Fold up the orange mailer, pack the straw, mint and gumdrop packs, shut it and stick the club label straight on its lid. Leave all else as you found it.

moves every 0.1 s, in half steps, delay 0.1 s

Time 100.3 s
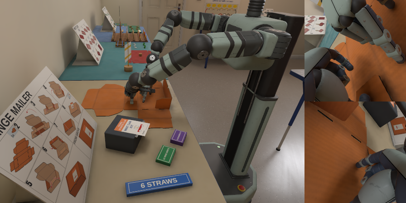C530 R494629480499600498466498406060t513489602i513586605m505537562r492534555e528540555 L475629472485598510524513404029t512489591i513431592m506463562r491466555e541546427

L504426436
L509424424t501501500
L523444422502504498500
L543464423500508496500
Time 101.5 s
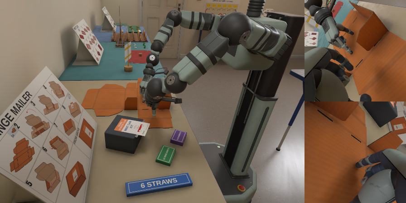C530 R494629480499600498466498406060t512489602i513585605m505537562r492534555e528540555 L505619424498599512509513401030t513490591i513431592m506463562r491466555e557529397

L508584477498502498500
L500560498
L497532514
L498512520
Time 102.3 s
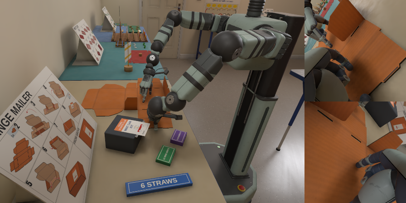C530 R494629480499600498466498406060t512488602i513585605m505537562r492534555e528540555 L506632426499599511508511401031t513491591i513431592m506463562r491466555e553538399

L501488510t500498500
L499480512
L499472514t500497499
L499468516t500496498
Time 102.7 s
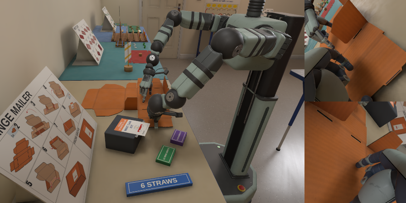C530 R494629480499600498466497406060t512488602i513585605m505537562r492534555e528540555 L506629426499599511509512401032t513492592i513431592m506463562r491466555e554535399

L498466520
L498466524t500495498
L497468530
L497470532t500495498
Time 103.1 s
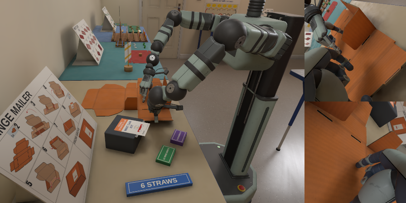C530 R494629480499600498466497406060t512488602i513585605m505537562r492534555e528540555 L506622429499599511509511401032t513492591i513431592m506463562r491466555e555529400

L497478530502502500500
Lt500495498
L499500514
hold
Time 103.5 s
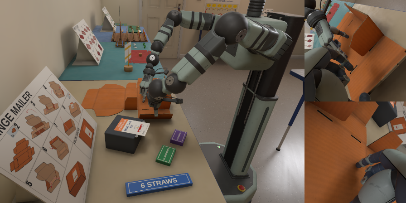C530 R494629480499600498466497406060t512488602i513585605m505537562r492534555e528540555 L506619431498599511508511401028t513488590i513431592m506463562r491466555e555526401

Lt499499499
hold
hold
Lt499500500
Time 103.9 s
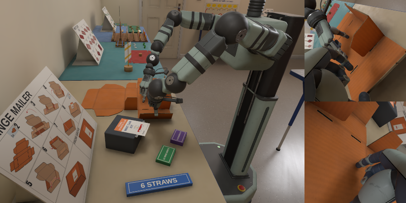C530 R494629480499600498466497406060t512488602i513585605m505537562r492534555e528540555 L506619431498599511508511401028t513488590i513431592m506463562r491466555e555526401

Lt499501500
hold
hold
L499504508
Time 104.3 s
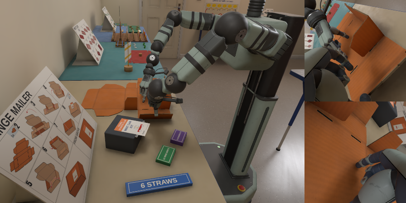C530 R494629480499600498466497406060t512488602i513585605m505537562r492534555e528540555 L506619431499599511508511401030t513490591i513431592m506463562r491466555e555526401

hold
Ri502490502
Rt499506501
hold
hold
hold
Ri501489502
hold
hold
hold
hold
hold
hold
Ri500489502
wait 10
L502518478
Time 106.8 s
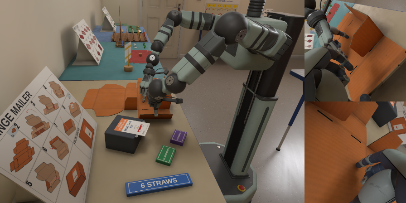C530 R494629480499600498466497406060t512488602i513585605m505537562r492534555e528540555 L506619431499599511508511401030t513490591i513431592m506463562r491466555e555526401

L504534450
L504552448
L505558466500498500500t501501500
L503544494
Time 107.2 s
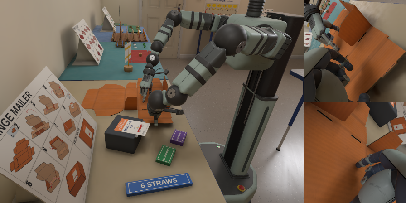C530 R494629480499600498466497406060t513489602i513585605m505537562r492534555e528540555 L506629422499599512508512401029t512489590i513431592m506463562r491466555e555536397

L498522518
L495504534
L497492540
L494462544500500500500
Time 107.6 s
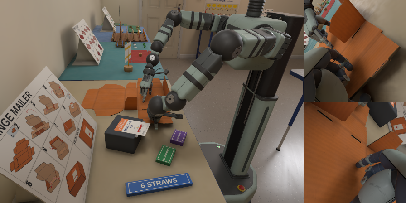C530 R494629480499600498466497406060t513489602i513585605m505537562r492534555e528540555 L506631428499599512509512401030t513490591i513431592m506463562r491466555e553537400

L494434548
L493424554
Ri501490502 L495430562t499500500e507444515
L492438570506500501500e505460512
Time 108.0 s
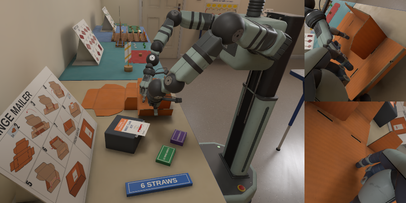C530 R494629480499600498466497406060t513489602i513585605m505537562r492534555e528540555 L505616439499599512509512401030t513490591i513431592m506463562r491466555e554523403

L492446574514502501500
L491456578524502502500
L491468580530500503500
L491486576534498503500
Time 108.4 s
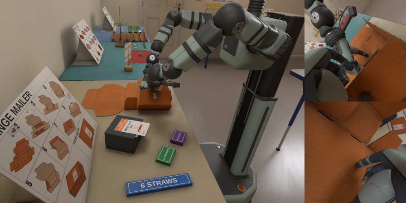C530 R494629480499600498466498406060t513489602i513585605m505537562r492534555e528540555 L504606455497596527508527404031t513491591i513431592m506463562r491466555e554522404

L493500560534500503500t500499500
L500506500528500502500
L506506436518498502500
L510504405506500501500
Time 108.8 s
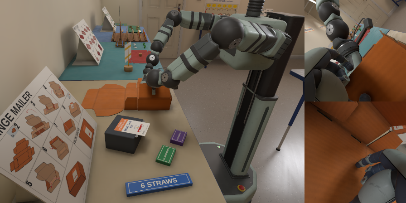C530 R494629480499600498466498406060t513489602i513585605m505537562r492534555e528540555 L503605457496589545508546411030t512490591i513431592m506463562r491466555e555531398

L512498403496500500500
L509472422486500497500
L504446450480498496500t500501500i500499499m499501500
L499442494480492496500t501503501i500498501
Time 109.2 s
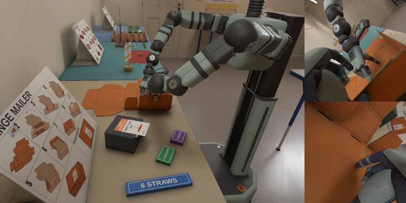C530 R494629480499600498466497406060t513489602i513585605m505537562r492534555e528540555 L505599440496592538508538408030t513490591i513431592m505463562r491466555e561525393

R505518510 L495456530484486495500t500501500i500499500
R505480508 L492474545486480495500t500504504i500496504
R505438508t498511503i501484504 L490488549488478495500t501502502i500498502m501499500
R505404508496500502500t500502501i500497501e513442535 L494492550488478495500t500505505i500496505
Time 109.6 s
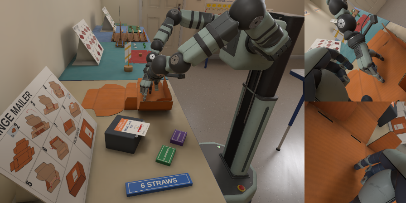C530 R494624481500600499466499406049t511495604i514576607m505537562r492534555e529535557 L503594448496596528522528407035t513493594i513428594m505464562r491466555e562512399

R515402517492498503500t501501501i499505499e518450552 L498492550490478495500t500501501i500500501
R522428528486498505500t501496500i499511498 L498492550490478495500t499503504i500497504
R525458534480496504500t501499500i499509498 L494494552490478495500i500498502
R527482538478496504500 L492496549490478497500t500505506i500495506
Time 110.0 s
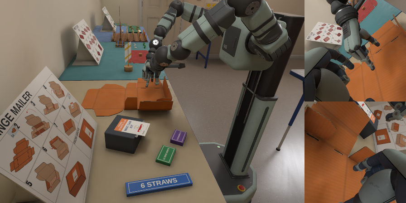C530 R498608485497599488468488406052t512494604i513581606m505537562r492534555e533528570 L502592458495598520539520410041t513497598i513424598m506463562r491466555e562505407

R527494538477496506500t500502500i500503499 L492496547490478497500t500503504i500498503
R529498537477496506500t500503500i500500499 L494494548490478495500t500503503i500497504
R529498537477496506500t500510501i500494501r500500499 L496494550490476495500i500499502
R529500537477496506500t500501500i500504499r500499500 L496498548490476497500t501503503i500496503e488486547
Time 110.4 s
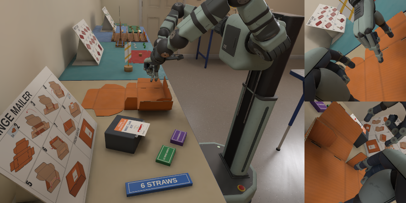C530 R503607493492596472471471409046t513499605i513577607m505537562r492534555e539532585 L500592468496599511554512417047t513501602i512420603m506463562r491466555e560500417

R529502537477496506500t500501497i500504498r500500501 L494504548490478497500t500502502i500499501e486492549
R527500534477496506500t500501493i500504497r500500501 L492520547490478495500t500503502i500497501
R527500536477496506500t500503494i500499496 L492538545490480495500i500500501
R527500536477496506500t500504494i500496492 L495566532492486497500t500504500i500497500
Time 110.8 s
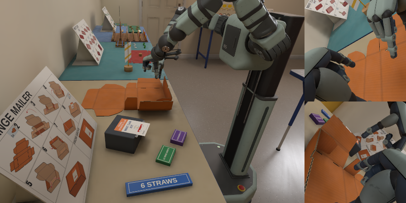C530 R509607501489589456476455414043t513502600i513578605m505537562r492534556e546539597 L498596478498600503568503426053t513505605i512416605m506463562r491466555e556499428

R529500537477496506500t500505493 L499592516496490498500t500506498i501495498
R533502537477496506500t500505494i500497494 L502606504
R537504541477496506500t500504495i500496494 L502606498t500503499
R545516554484496505500i500496494 L502596496i500497499
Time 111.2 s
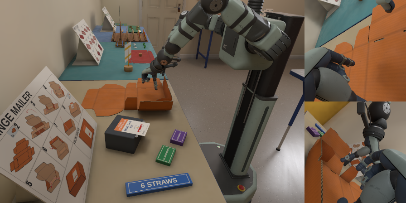C530 R515607509486580442481440422034t513508592i513573596m505537562r492534556e556545606 L498618480499600501571501429059t513510603i513414605m506463562r491466555e547513433

R551528561490498503500t500504500i500496500r500500499 L502582498
R539552541494500501500t500509498i501491499m500500498r500500497 L502562498
R521568518t500501500i500499499m500500501r500500499 L504544498
R508550503t500503499i500495496m500500499r500500499 L500524496
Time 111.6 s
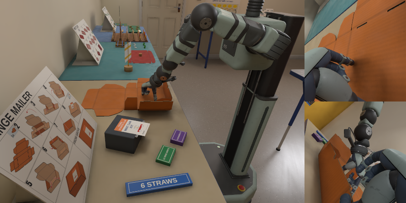C530 R523617519485576437482436426024t513514591i513565594m505537561r492534554e561551610 L497630481499600502571502429063t512513602i513412604m506463562r491466555e542524434

Rt499494500i499504498m500500501r500500502 L505518492t500497501
Rt500495500 Lt500495502
Rt500496500r500500501 Li500498499
Lt500494502
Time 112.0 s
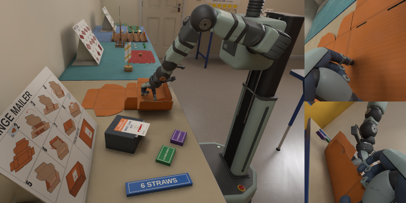C530 R523619519485577437482436425031t513509591i513569592m505537562r492534556e560552609 L497630481499600501571501429063t513514602i513412604m506463562r491466555e542524435

Lt500494502
R498500498 Lt500493502i499498499
R496500496
Lt500492502
Lt500492503
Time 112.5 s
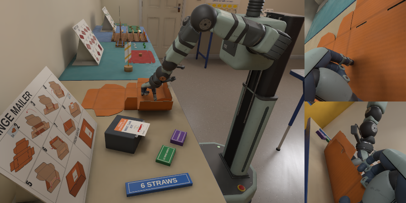C530 R522620518485577437482436425031t513509591i513569592m505537562r492534555e560552609 L497630481500600501571501429063t513514602i513412604m506463562r491466555e542524435

Lt500491503i500498499
Lt500490503
R496500498500498500500
R474496502500494500500 L505518494t500490503i499497499
R448492503502490500500 L505522494t500490503
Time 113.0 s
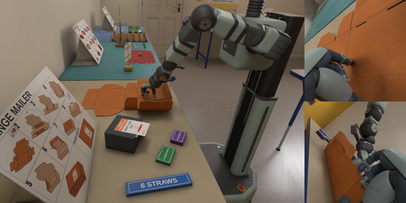C530 R522620518486577437483436425031t513509591i513569592m505537562r492534555e558552608 L497630481499600501571501429063t513513602i513411604m506463562r491466555e542524435

R437490488504482500500e462498471 Lt500489503
R438492469504474498500e448502455
R454492450504472498500e443502445 L505520492502500502500t501488503
R471492435504472500500e443502437
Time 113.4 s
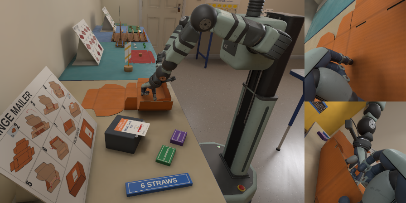C530 R510618515496578437494437422032t514508591i513569592m505537562r492534555e548552599 L497631481500600500571500429064t512513602i512410603m506463562r491466555e542524435

R496492433502474500500 Lt500487504i501500500
R518494435502476500500t498501500 Lt500486504
R537498443500476500500 Li500501500
R550502452500476500500
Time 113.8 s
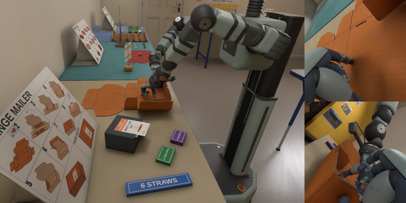C530 R510616501508579439510439422032t512509591i513569592m505537562r492534555e540552589 L497631481500600500571500429064t513512603i513409603m506463562r491466555e542524436

R551508466500480500500 Lt500486504
R544510480500486500500t501500500 Li499502501
R529508488500492500500 Lt500485504
Rt502500500
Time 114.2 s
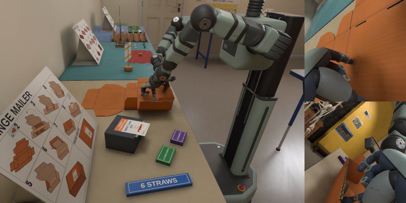C530 R521618495516579440520438424031t511509591i513569592m505537562r492534555e538551585 L497631481500600500571500429063t513512603i513409603m506463562r491466555e542524436

Li500503501
R496500502500502500500 Lt500485504
R468494517500512500500t502500500 Li500503501
R437490537500524500500
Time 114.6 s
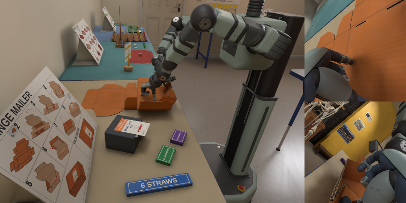C530 R520618495515579440520438424031t512509591i513569592m505537562r492534555e538551586 L497631481500600500571500429062t513511603i513410603m506463562r491466555e542524436

R439494559500532500500
R468502573500534500500 Li500504501
R523506556502528500500t499500500 Lt500484504
R572504524502522500500e553492561
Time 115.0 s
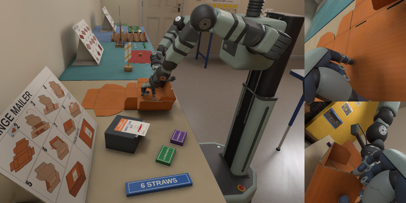C530 R510617509501579439501438421031t514509591i513569592m505537562r492534555e546550597 L497631481500600500571500429062t513512603i513410603m506463562r491466555e542524435

R583504487502516500500
R564504459502510500500 Lt500483504i500504502
R512502457
R466502473 Li500505501
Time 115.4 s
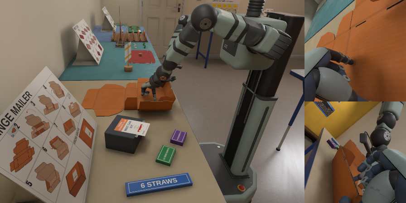C530 R525618506495580440493440421031t513509591i513569592m505537562r492534555e549551601 L498630481500600500571500429062t512511603i513410603m506463562r491466555e542524435

R471500514 Lt501484503
R499500552
R482500549 Li500504501
R442500515 Lt500482504i500505502
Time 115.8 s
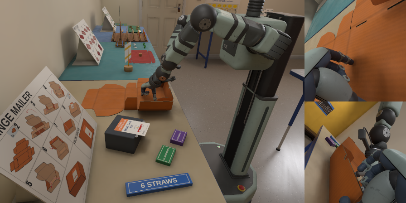C530 R521618511495580440493440421031t513509591i513569592m505537562r492534555e551550602 L497630481500600500571500429062t513512603i513411603m506463562r491466555e542524436

R429500480 Li500507502
R439502465502500498500 Lt501482504i501508502
R446502493506502501500 Li501509502
R445502531510502503500 Lt500481504i500510503
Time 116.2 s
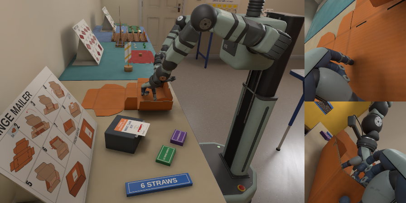C530 R507618508495580440493440420031t513509591i513569592m505537562r492534555e545551595 L497630481499600500571501429062t513512603i513412604m506463562r491466555e542524435

R438504543520502504500 Li500511503
R431508532532502505500 Li500513503
R428508524538502505500e475468468 Lt500480504
R428510524538502505500t500501500i500499500
